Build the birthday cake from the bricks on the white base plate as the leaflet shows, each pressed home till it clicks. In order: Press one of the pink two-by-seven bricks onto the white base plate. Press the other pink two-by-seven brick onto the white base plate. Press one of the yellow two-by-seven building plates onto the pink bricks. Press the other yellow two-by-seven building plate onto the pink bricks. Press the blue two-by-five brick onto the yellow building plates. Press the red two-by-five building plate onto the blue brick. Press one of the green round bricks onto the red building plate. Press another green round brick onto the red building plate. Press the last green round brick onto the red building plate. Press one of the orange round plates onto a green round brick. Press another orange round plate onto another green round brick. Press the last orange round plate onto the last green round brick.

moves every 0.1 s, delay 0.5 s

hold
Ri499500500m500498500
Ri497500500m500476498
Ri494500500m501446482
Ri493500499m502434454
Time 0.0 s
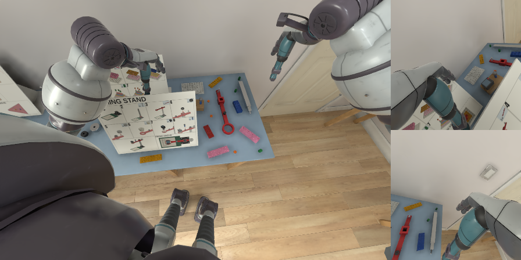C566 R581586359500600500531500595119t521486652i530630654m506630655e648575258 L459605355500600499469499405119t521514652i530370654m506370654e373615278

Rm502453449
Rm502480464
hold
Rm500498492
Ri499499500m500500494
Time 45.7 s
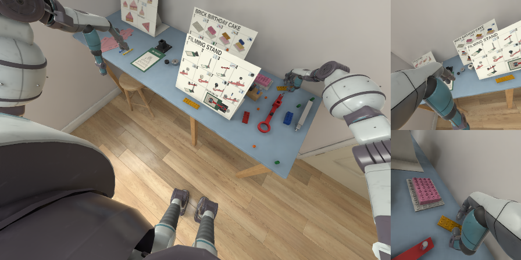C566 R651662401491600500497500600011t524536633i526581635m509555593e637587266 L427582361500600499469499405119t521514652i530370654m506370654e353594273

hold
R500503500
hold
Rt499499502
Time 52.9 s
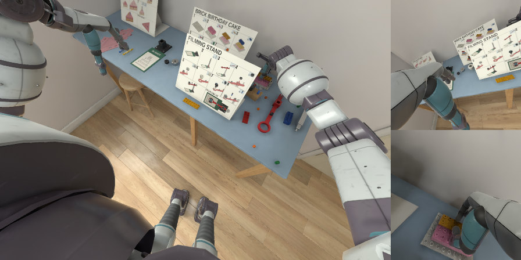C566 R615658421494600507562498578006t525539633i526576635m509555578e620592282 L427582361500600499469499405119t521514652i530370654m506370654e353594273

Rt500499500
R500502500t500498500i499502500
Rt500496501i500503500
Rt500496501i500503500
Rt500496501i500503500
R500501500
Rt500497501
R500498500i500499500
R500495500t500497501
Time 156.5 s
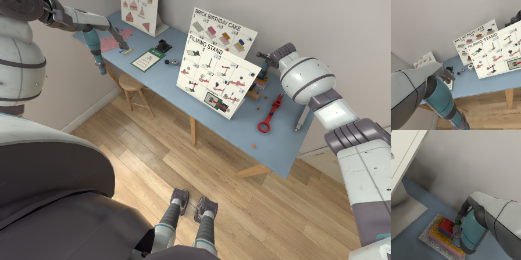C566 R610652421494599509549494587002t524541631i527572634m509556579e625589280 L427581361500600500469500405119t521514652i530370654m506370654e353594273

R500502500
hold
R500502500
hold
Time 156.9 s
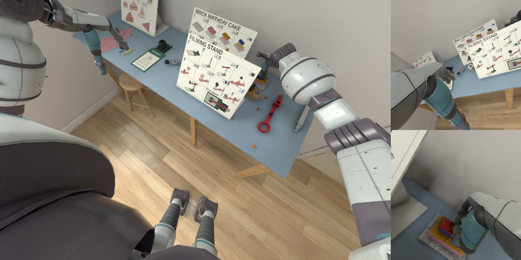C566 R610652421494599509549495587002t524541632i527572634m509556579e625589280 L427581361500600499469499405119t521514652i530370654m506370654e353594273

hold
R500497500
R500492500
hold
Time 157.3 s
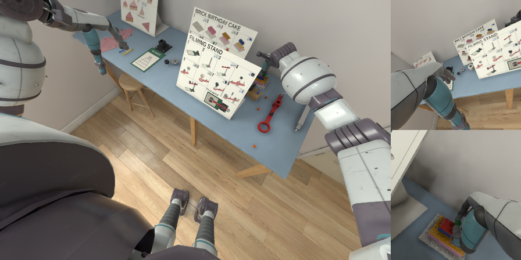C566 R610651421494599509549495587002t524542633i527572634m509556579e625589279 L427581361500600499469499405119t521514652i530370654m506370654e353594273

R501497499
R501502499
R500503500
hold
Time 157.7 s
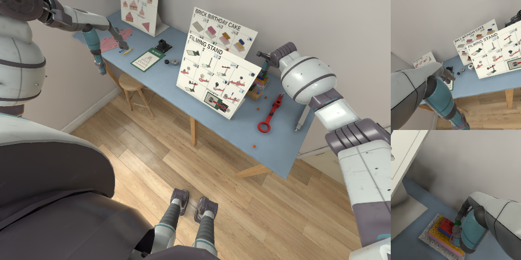C566 R610650420495599509549495587002t525542633i527572635m509556579e625589279 L427581361500600499469499405119t521514652i530370654m506370654e353594273

R498502501
R498500501e501497502
R498500501
R499500499
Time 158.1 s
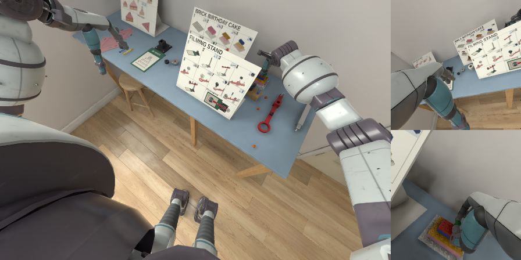C566 R610649420495599509549495587002t525542633i527572635m509556579e625589279 L427581361500600499469499405119t521514652i530370654m506370654e353594273

R500501497
R502501497
R504500498
R504501499
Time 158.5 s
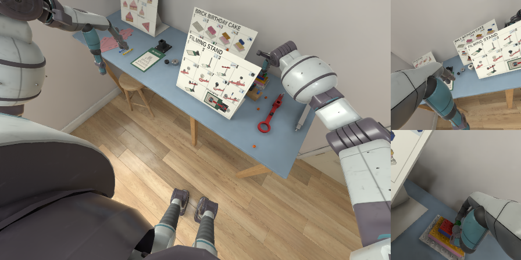C566 R609649421495599509550495587002t525542633i527572635m509556579e625588280 L427581361500600499469499405119t521514652i530370654m506370654e353594273

R503500500
R501501501
R500500502
R498500503
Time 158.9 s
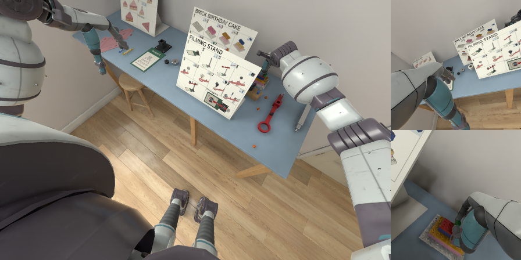C566 R610650420495599509549495587002t525542633i527572635m509556579e626588279 L427581361500600499469499405119t521514652i530370654m506370654e353594273

R497500502
hold
R500501498
R500501498
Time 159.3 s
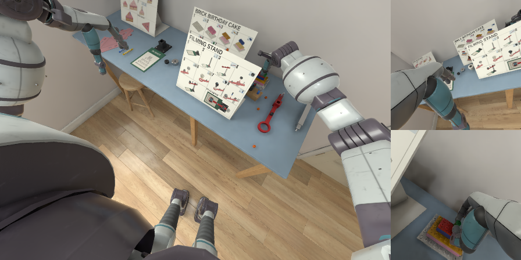C566 R611650420495599509549495587002t525542633i527572635m509556579e626588279 L427581361500600499469499405119t521514652i530370654m506370654e353594273

R500503499
R500505500
R500507500
R500507500
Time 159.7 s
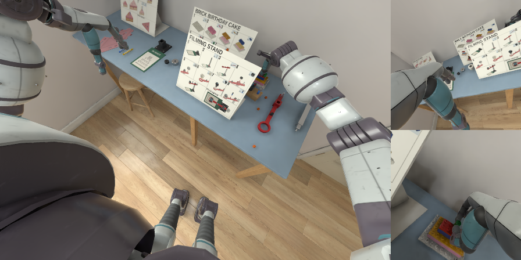C566 R610650420495599509549495587002t525542633i527572635m509556579e626588279 L427581361500600499469499405119t521514652i530370654m506370654e353594273

R500509500
R500511500
R500512500
hold
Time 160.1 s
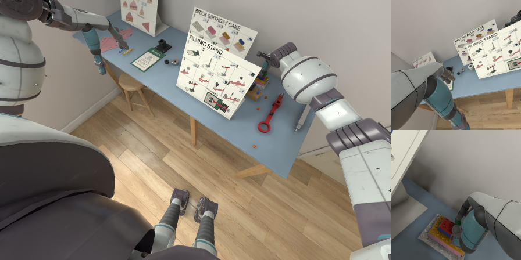C566 R610651420495599509549495587002t524542633i527572635m509556579e625589279 L427581361500600499469499405119t521514652i530370654m506370654e353594273

Rt501508498
R501509500
R501506500
R501504501
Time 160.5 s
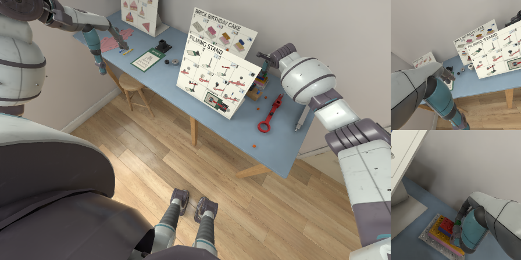C566 R610652421494599509549495587002t524542632i527572635m509556579e625589280 L427581361500600500469500405119t521514652i530370654m506370654e353594274

R500502501
R500501500
hold
hold
hold
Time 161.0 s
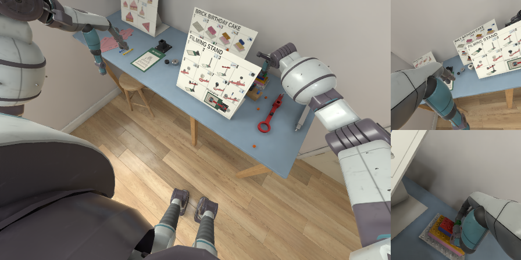C566 R610651420494599509549495587002t524542632i527572635m509556579e625589280 L427581361500600499469499405119t521514652i530370654m506370654e353594273

Rt501504498i501495498
R500501500t500499500i500499500
Ri500501500
R500500500t500499500
R500499500t500499500i500501500
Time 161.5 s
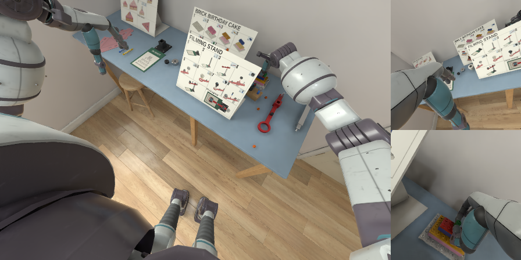C566 R610651420494599509549495587002t524542633i527572635m509556579e625589279 L427581361500600499469499405119t521514652i530370654m506370654e353594273

R500497500
R500495500
R501495500i500500499
R501497500
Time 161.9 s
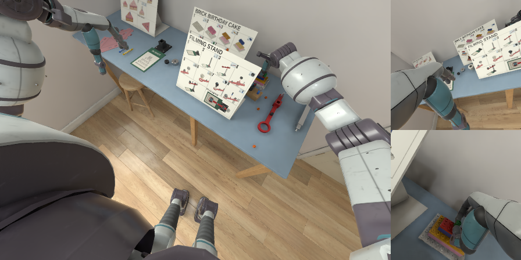C566 R610651420495599509549495587004t524541632i527574635m509556579e625589279 L427581361500600499469499405119t521514652i530370654m506370654e353594273

hold
hold
hold
Rt500504501i500498501m500498514
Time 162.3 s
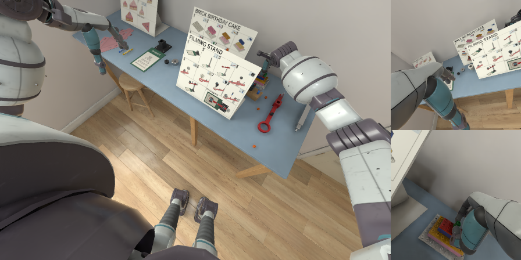C566 R610649420495599509549495587005t524539633i527574635m509556579e626588279 L427581361500600499469499405119t521514652i530370654m506370654e353594273

R501500500t500505501i500497501
Rt500501500i500501500
Rt501502498i501498498m500501502
Rt501506496i501494496m500500497
Rt501508496i501492496m500500496
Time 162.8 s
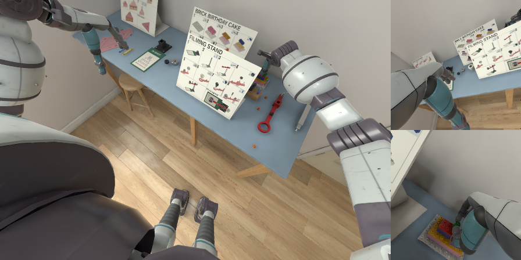C566 R610649420495599509549495587005t524539633i527574634m509556579e626588279 L427581361500600499469499405119t521514652i530370654m506370654e353594273

Ri501493497m500500496
Rt501508497i501493497m500500496
Rm500500496
Rm500500496
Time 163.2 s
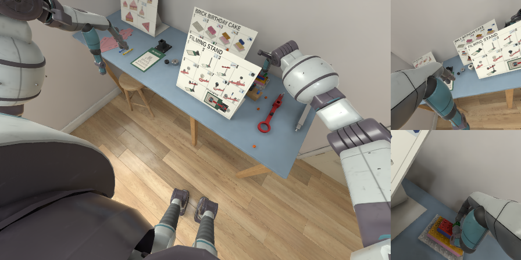C566 R610649420495599509549495587002t524541633i527575635m509554592e626588279 L427581361500600499469499405119t521514652i530370654m506370654e353594273

Rm500500496
hold
Rm500500496
R499501500500498498500
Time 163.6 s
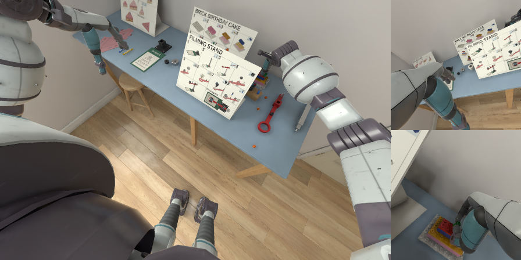C566 R610649420495599509549495587001t524542632i527573634m509554586e626588279 L427581361500600499469499405119t521514652i530370654m506370654e353594273

R499501500500496495500
R499500500500495493500m500502499
R499500500501495492500e503496500
R498501499501496493500
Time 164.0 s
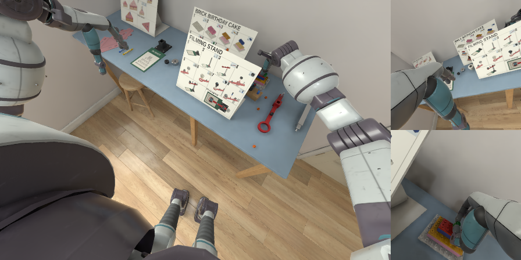C566 R610649420495599509549495587001t524542632i527573634m509554582e626588279 L427581361500600499469499405119t521514652i530370654m506370654e353594273

R498501499501496494500
R499501500
hold
hold
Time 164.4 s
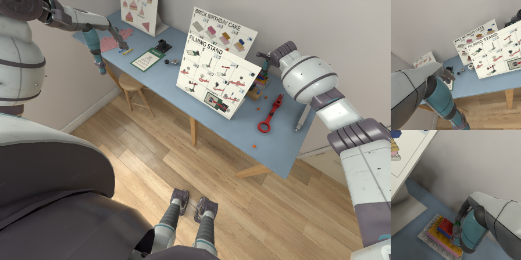C566 R610649420501600509544491589001t524542632i527573634m509555579e626587279 L427581361500600499469499405119t521514652i530370654m506370654e353594273

hold
R500504500
R500507500
R500510500
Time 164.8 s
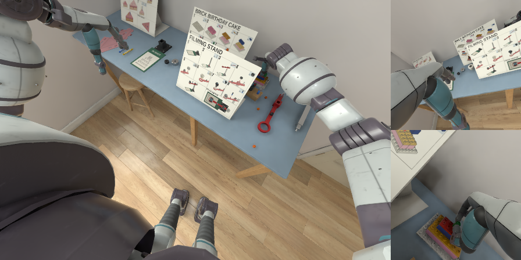C566 R610650420508599511539487591001t524543632i527573634m509556579e627587279 L427581361500600499469499405119t521514652i530370654m506370654e353594273

R500511500
hold
hold
R500506500
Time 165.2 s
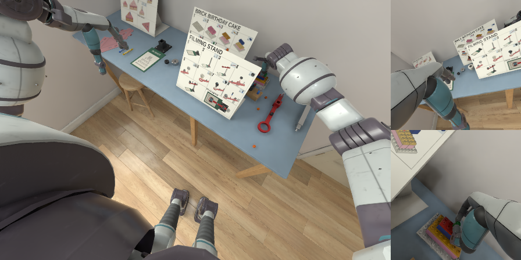C566 R610650420508599511539487591001t524543632i527573634m509556579e626588279 L427581361500600499469499405119t521514652i530370654m506370654e353594273

R500504500
R500503500
hold
hold
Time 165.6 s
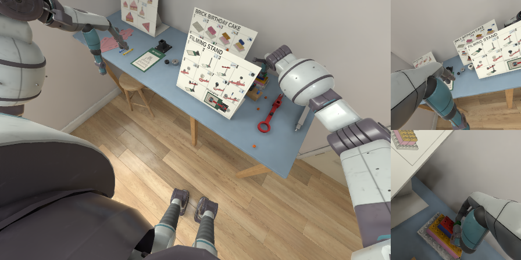C566 R610651421508599511539487591001t524543632i527574634m509556579e626588279 L427581361500600500469499405119t521514652i530370654m506370654e353594273

R500501500
hold
hold
hold
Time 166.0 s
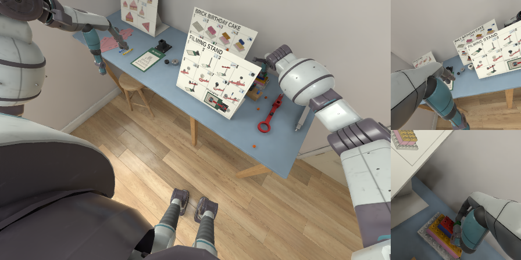C566 R610651420508599511539487591001t524543632i527574634m509556579e626588279 L427581361500600499469499405119t521514652i530370654m506370654e353594273

R500500500
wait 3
R500501500t501505498i501494498
R500502500t500502499i500498499
R500504500t500499500i500501500
hold
Rt500499500i500501500
Rt500498501i500501500
Rt500495501i499503500
Rt500494501i499504500
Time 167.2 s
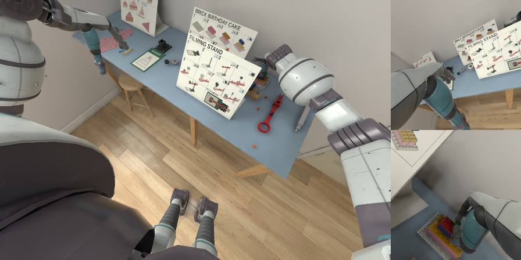C566 R610651420508599511539487591002t524542632i527573634m509556579e626588279 L427581361500600499469499405119t521514652i530370654m506370654e353594273

Rt500493502
hold
Rt501494502
hold
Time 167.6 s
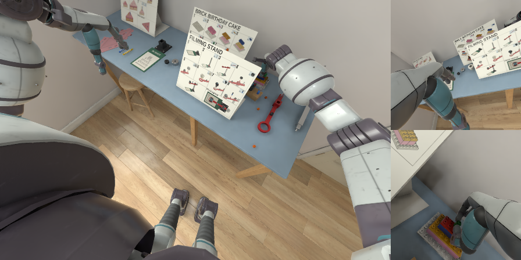C566 R610651420508599511539487591003t524542631i527576634m509556579e626588279 L427581361500600499469499405119t521514652i530370654m506370654e353594273

R500502500
R500501500t500498501
R500499500
R500495500t500499500
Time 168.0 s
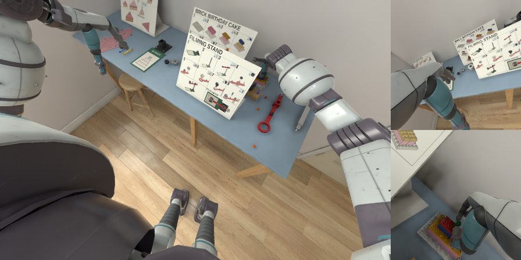C566 R610651420508599511540487591010t523537632i526579634m509556579e626588279 L427581361500600499469499405119t521514652i530370654m506370654e353594273

R501490500t500501500
R503482498500502500500t500502500m500499505
R507478495500505500500t500502501i500501501m500498509
R516478490500510501500m500498509
R526484484501515502500m500500507e512495490
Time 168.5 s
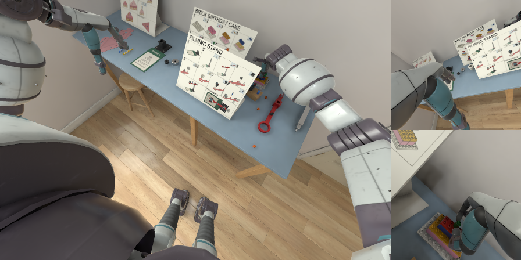C566 R610650420508599510539487591013t524534632i526579634m509556579e626588279 L427581361500600499469499405119t521514652i530370654m506370654e353594273

R532489481501518502500m500500505e513497488
R533493480501519502500m500500504e510500489
R533496479500520502500e508502490
R532496480500520501500e506501491
